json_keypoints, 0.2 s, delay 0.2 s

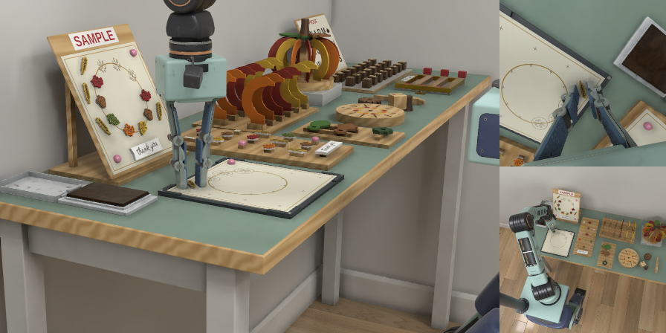R 517 162 27, 0 0 -100, 67 74 0, 18. Base. Camera -104 1221 401, 42 -86 -28, -90 -45 2
{"arm": {"points": [516.9, 162.3, 147.3, 504.0, 148.1, 27.3, 529.5, 176.5, 27.3]}, "base": [0.0, 0.0, 0.000]}

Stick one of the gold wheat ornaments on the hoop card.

{"arm": {"points": [512.9, 162.6, 156.3, 500.5, 136.6, 38.3, 526.1, 164.9, 35.5]}, "base": [0.0, -0.1, 0.000]}
